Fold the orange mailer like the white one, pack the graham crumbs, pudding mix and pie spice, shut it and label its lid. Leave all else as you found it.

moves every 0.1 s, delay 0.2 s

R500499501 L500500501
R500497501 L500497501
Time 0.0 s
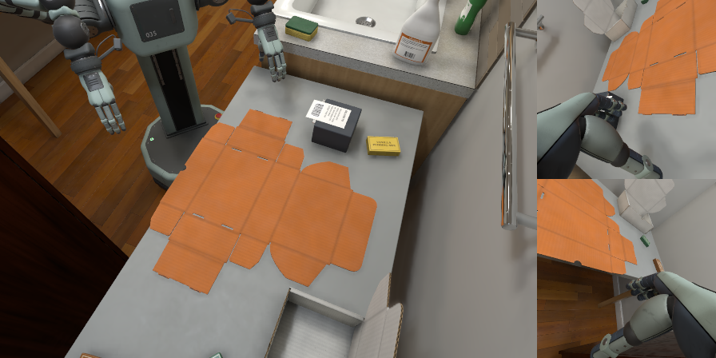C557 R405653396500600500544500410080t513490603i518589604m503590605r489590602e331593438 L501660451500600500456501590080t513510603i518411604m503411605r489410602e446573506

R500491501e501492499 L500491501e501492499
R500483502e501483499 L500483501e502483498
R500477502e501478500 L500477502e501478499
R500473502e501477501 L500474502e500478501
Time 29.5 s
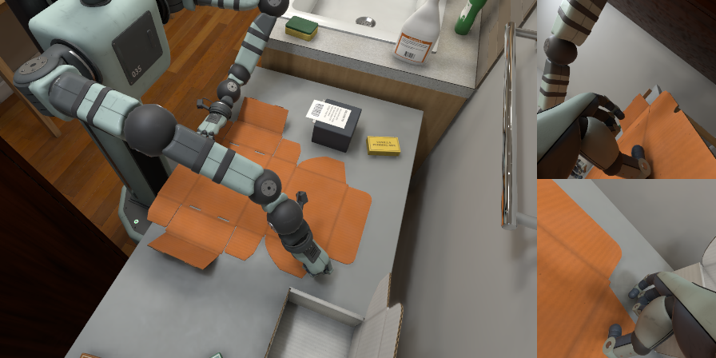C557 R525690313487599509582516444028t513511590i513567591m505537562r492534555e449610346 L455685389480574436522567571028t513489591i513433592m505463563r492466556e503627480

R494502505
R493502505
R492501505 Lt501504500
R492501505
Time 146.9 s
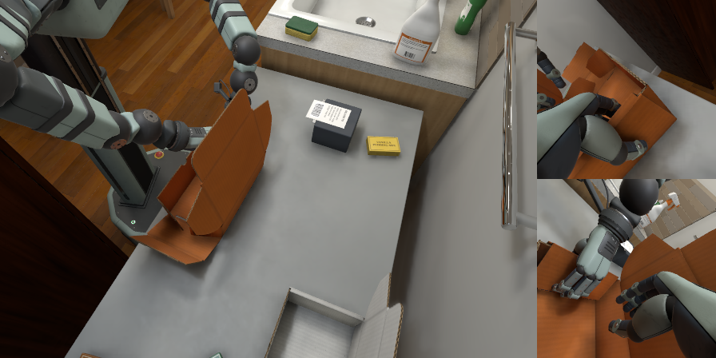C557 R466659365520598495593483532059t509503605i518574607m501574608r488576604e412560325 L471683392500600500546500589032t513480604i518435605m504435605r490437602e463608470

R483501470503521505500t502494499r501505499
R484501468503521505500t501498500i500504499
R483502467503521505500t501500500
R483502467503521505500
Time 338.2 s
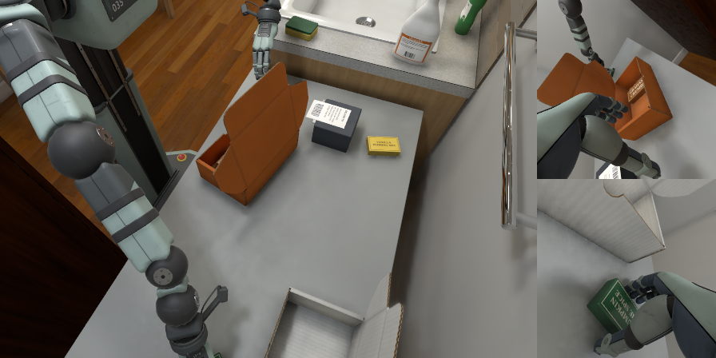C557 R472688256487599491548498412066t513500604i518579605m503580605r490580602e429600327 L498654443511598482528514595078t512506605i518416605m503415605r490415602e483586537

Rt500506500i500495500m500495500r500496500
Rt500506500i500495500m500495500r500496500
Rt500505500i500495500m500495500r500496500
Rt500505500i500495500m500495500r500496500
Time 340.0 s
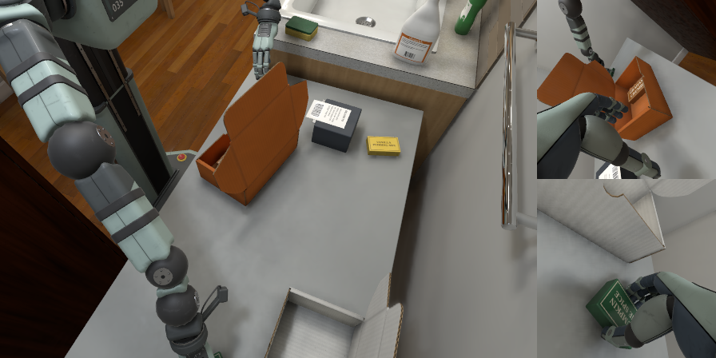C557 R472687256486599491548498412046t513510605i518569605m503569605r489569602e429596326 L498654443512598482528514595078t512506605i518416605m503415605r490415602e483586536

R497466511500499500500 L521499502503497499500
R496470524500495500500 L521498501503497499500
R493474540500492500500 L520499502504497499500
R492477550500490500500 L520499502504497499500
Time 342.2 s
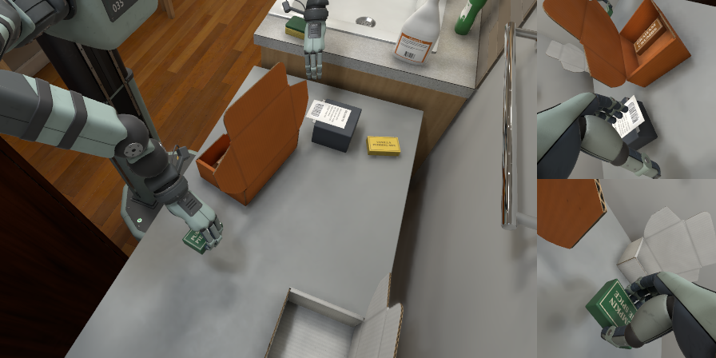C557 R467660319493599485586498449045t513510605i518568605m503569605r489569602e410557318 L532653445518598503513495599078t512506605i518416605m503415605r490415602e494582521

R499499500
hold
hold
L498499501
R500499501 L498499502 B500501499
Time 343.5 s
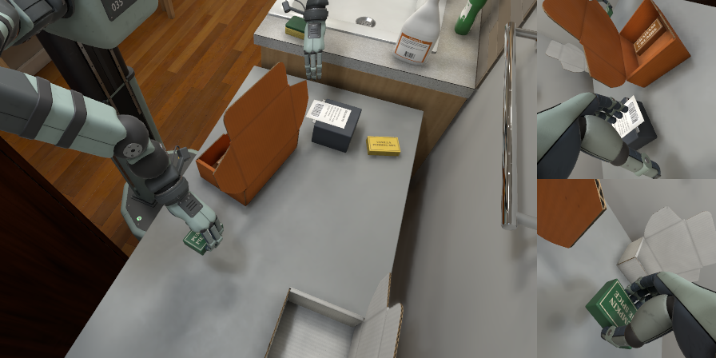C557 R468660319493599485586498449045t513510605i518568605m503569605r490569602e409557321 L533653445517598503513494599078t512506605i518416605m503415605r490415602e496582522

R511499502500497499500e510500503 L498499508500497500500 B498505487
R511500502500497500500 L499499509500497500500 B498506486
R513499503500497500500 L499500510500497500500 B497506484
R515498503500496500500 L499500510500496499500 B497507483
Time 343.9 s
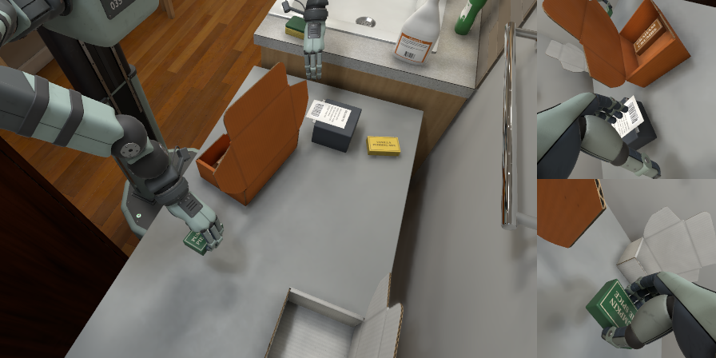C557 R468660319493599485586498449046t512510604i518568605m503569605r490569602e408558323 L532653445517598503513494599078t512506605i518416605m503415605r490415602e497582523

R514499503500496500500 L498499510500496499500 B497507482
R515499502500496500500 L499499511500496500500 B497507481
R516499502500496500500 L499499511500496500500 B497508480
R517499502500496499500 L499499512500496500500 B497508480
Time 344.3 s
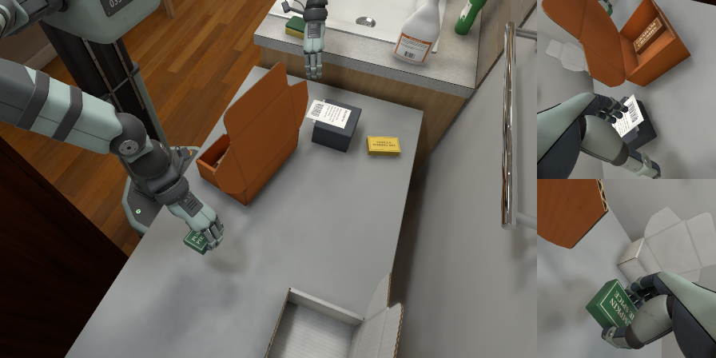C557 R468660319493599485586498449046t512510604i518568605m503569605r490569602e406558327 L532653445518598503513494599078t512506605i518416605m503415605r490415602e499581525

R518499503500496499500 L499500513500496500500 B497508479
R518499503500496500500 L498500513500496500500 B496508478
R518499503500495500500 L498499513500496500500 B496509478
R519499504499495500500 L498499513500495500500 B496509477
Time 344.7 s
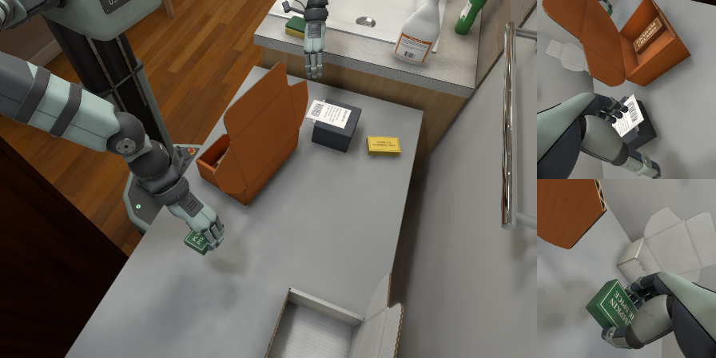C557 R468660319493599485586498449046t512510604i518568605m503569605r490569602e404558332 L532653445518598503513494599078t512506605i518416605m503415605r490415602e502581526

R519499504499495500500t501512499i499494500r500498500 L499499513500495500500 B497509477
R519500503500495500500 L499500513500495500500 B497509476
R520500502500495500500 L499499513500495500500 B496510476
R520499503500496499500 L498499514500495500500 B496510476
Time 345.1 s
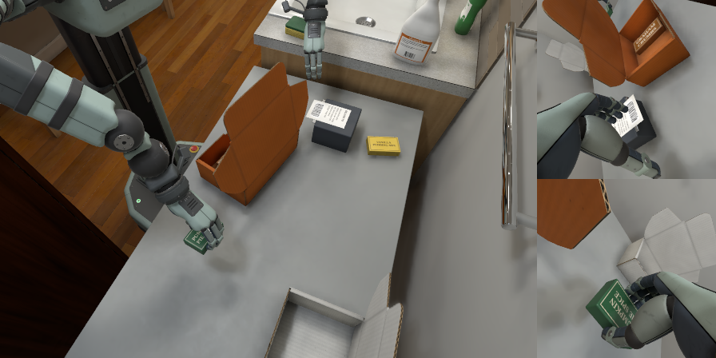C557 R468660319493599484586498450046t513511604i517569605m503569605r490569602e403559338 L533653445518598503513495599078t512506605i518416605m503415605r490415602e505581528

R519498504500496499500 L497499514500495500500 B496509476
R519498504500495500500 L498499514500495500500 B496509476
R520499502500495500500 L498499513500496500500 B496510476
R520500502500495500500 L499499513500496500500 B497510476
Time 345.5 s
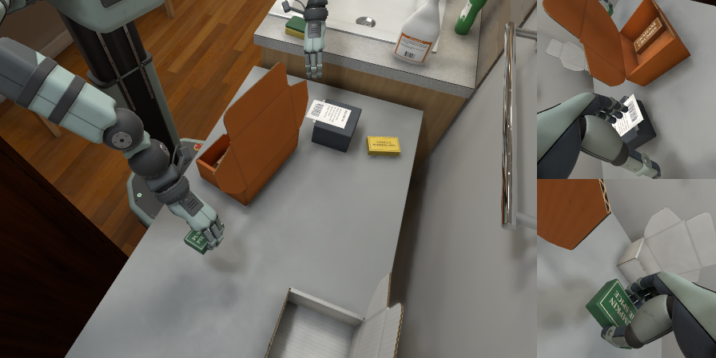C557 R468660320493599484586498449046t513511604i517569605m503569605r490569602e401561344 L532653446517598503512495599078t512506605i518416605m503415605r490415602e508581529

R520500503500495500500 L499499513500495500500 B497509477
R519499503500495499500 L499499513500495500500 B496509477
R518499503500495499500e511508503 L498499513500496499500 B496509477
R517499503500496500500e512508504 L497499513500496499500 B497509478
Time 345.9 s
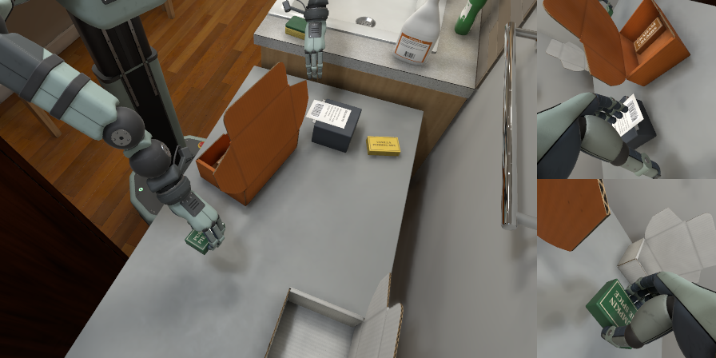C557 R469660319493599485586498450046t513511604i517569605m503569605r490569602e401563350 L533653446517598503513495599078t512506605i518416605m503415605r490415602e512580531

R517499503500496500500e515507505 L498499512500495500500 B497508478
R517499503500496500500e513507504 L499500511500496500500 B496508479
R516499502500496500500 L498500511500496500500 B496508480
R515499502500496500500 L497499511500496500500 B497508481
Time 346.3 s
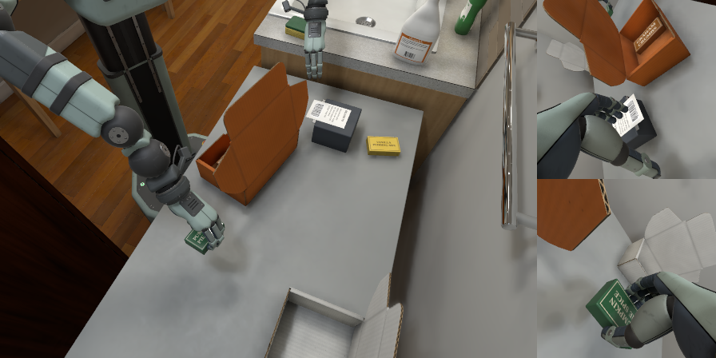C557 R468660320493599485586498449046t513511604i517569605m503569605r490569602e399565356 L533653446518598503513495599078t512506605i518416605m503415605r490415602e514580531

R514499503500496499500 L498499511500496500500 B498507481
R514499502500497499500 L499499510500496500500 B497507482
R513499502500497500500 L498499509501497500500 B497506484
R512499503500497500500 L498499509500497500500 B498506485
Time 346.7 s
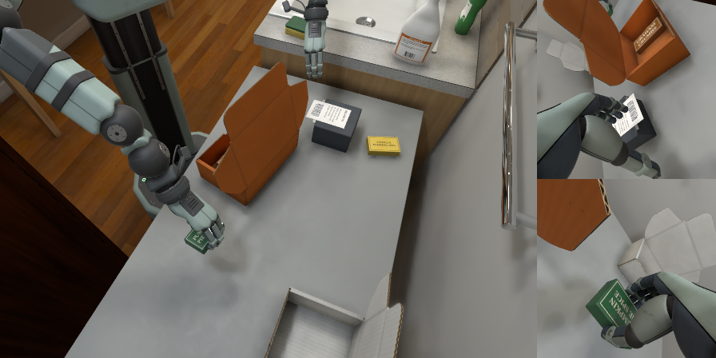C557 R468660319493599485586498449046t513511604i517569605m503569605r490569602e399568360 L533653446517598503512495599078t512506605i518416605m503415605r490415602e517580532

R511499503500497500500 L499498508500497500500 B498506486
R510499501499497500500 L499499507500498500500 B498505486
R509499501499497499500 L499499507500498499500 B498504488
R507499501500498499500 L497499506500498499500 B498504489
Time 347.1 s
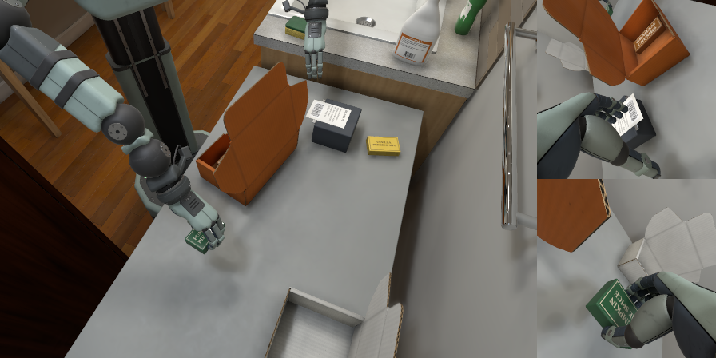C557 R468660320493599484586498450046t513511604i517569605m503569605r490569602e400569364 L533653446517598503513495599078t512506605i518416605m503415605r490415602e519579532

R506499501500498500500 L497499505500498500500 B498504490
R506499502 L499499505500498500500 B499503492
R505499502500499500500 L499499505 B499503494
R503499501 L499499503500499500500 B499502495
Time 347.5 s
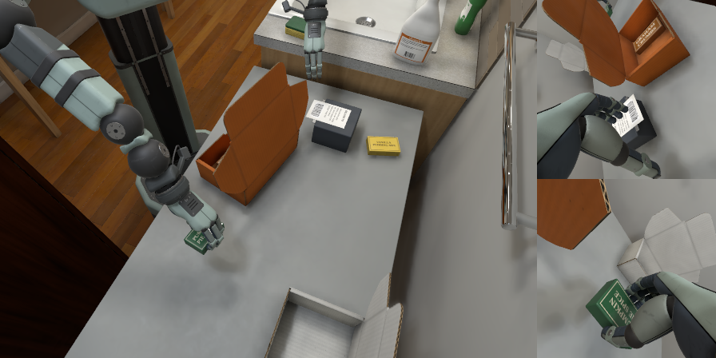C557 R468660320493599484586498449046t513511604i517569605m503569605r490569602e400571367 L533653446518598503513495599078t512506605i518416605m503415605r490415602e520579532

R501499501500499500500 L499499502 B499502496
R500499501
Rt499512498i501493499m501497500r499499500 L498499501 B500500499
hold
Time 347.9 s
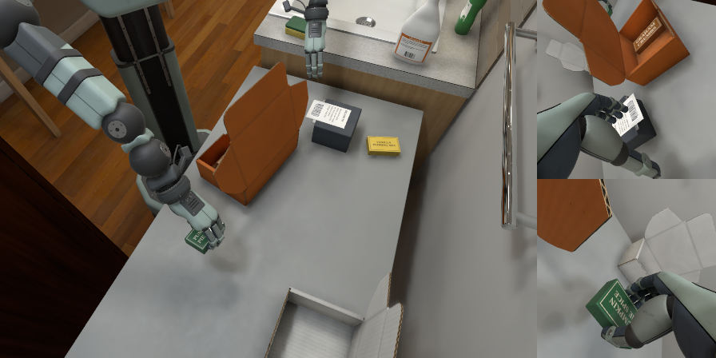C557 R468660320493599484586498450046t513511604i517569605m503569605r490569602e400571368 L533653446518598503513495599078t512506605i518416605m503415605r490415602e521579533

hold
hold
hold
hold
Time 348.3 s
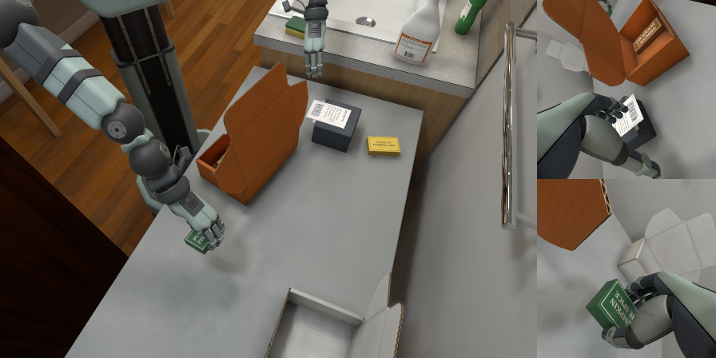C557 R468660320493599484586498449045t512511604i518568605m504569605r489570602e400571368 L533653446518598503513495599078t512506605i518416605m503415605r490415602e521579533

hold
Re500502500 L498498500e501505499
R498498500e499504500 Le500509500
Re499504501 Le500512500
Re499505501 Le500514501
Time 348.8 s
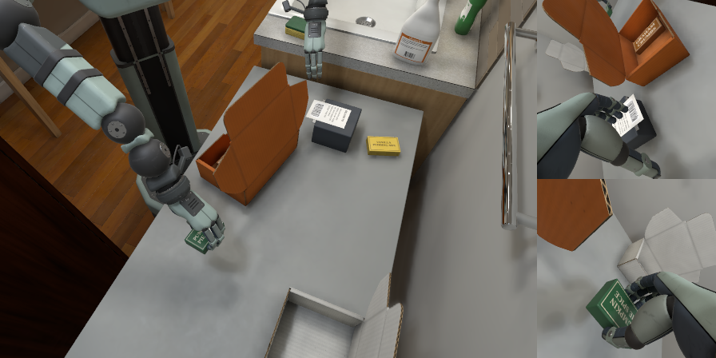C557 R468660320493599484586498449045t512511604i518568605m504569605r489570602e399572368 L532653446518598503513495599078t512506605i518416605m503415605r490415602e520581533

Rt501512499e498506501 Le500516500
Re498507501 L499498500e500517500
Re498507502 Le500518499
Re498508502 Le501519499
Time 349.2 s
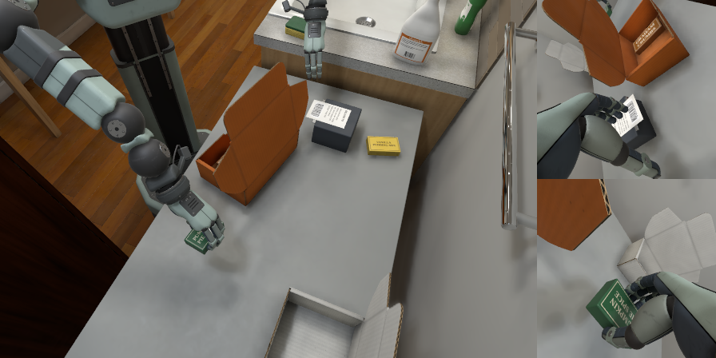C557 R468660320493599484586498450046t512511604i518568605m504569605r489570602e398574368 L533653446518598503513495599078t512506605i518416605m503415605r490415602e520588534

Re498508502 Le501519498
Re499508502 Le501517498
R499499501e499508502 Le502515497
Re500507502 Le502513497
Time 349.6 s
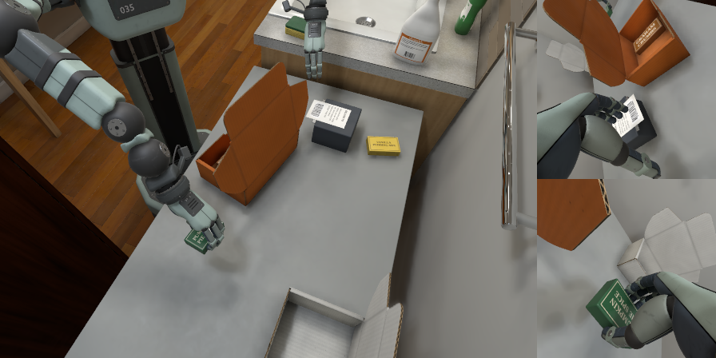C557 R468660320493599484586498449046t512511604i518568605m504569605r489570602e397576369 L533653446518598503513495599078t512506605i518416605m503415605r490415602e520596534

Re500506502 L499500500e502510497
R499500500 Le503506497
hold
hold
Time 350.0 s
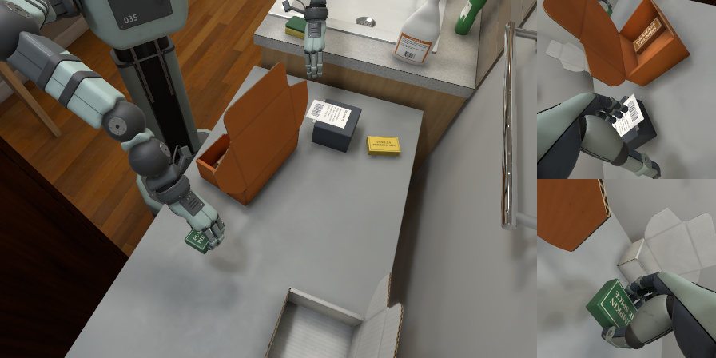C557 R468660320493599484586498449046t512511604i518568605m504569605r489570602e396578370 L533653446518598503513495599078t512506605i518416605m503415605r490415602e520601534

R498500501
hold
hold
Rt502512499i499493500m499497500r501498500 L517500484501499500500
L536501468502498500500
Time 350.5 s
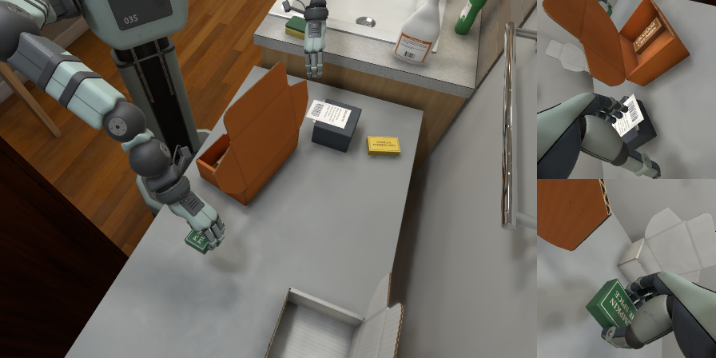C557 R468660320493599484586498450046t512511604i518568605m504569605r489570602e396578370 L533653446518598503513494599078t512506605i518416605m503415605r490415602e520601534

L543502460503498500500
L542502461503498499500
L541501463502498499500
L541501464502498499500
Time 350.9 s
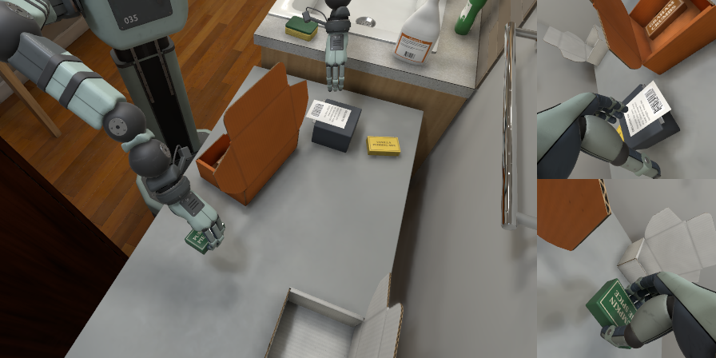C557 R468660319493599485586498450045t514511604i517569605m503569606r490569602e396578370 L551654430517598508510490599078t512506605i518416605m503415605r490415602e529599514

L542502464502498498500
Rt499512498 L541505464
L535506469500499499500
L530505475500499500500e492493444
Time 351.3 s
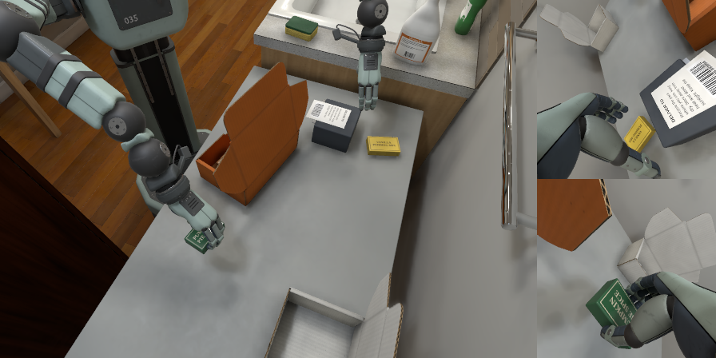C557 R468660320493599484586498449045t514511604i517569605m503569606r490569602e396578370 L570656414518598511508487599078t512506605i518416605m503415605r490415602e533596490

L527506480501499500500e487495439
L523516484
L516529487500499498500
L509522494
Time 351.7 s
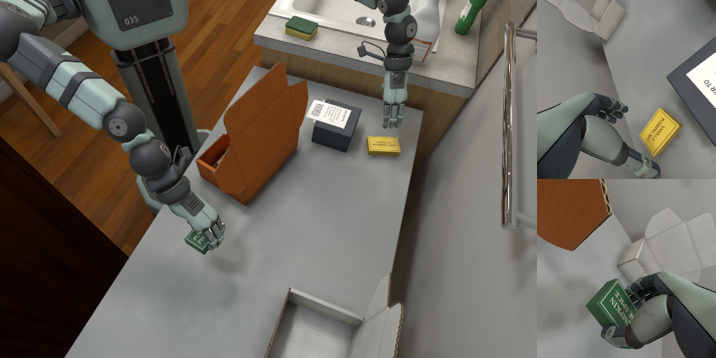C557 R468660320493599484586498449045t513511604i517569605m503569606r490569602e396578370 L583663403517598513507486599078t512506605i518416605m503415605r490415602e527596464

hold
L498499503
hold
L497500502
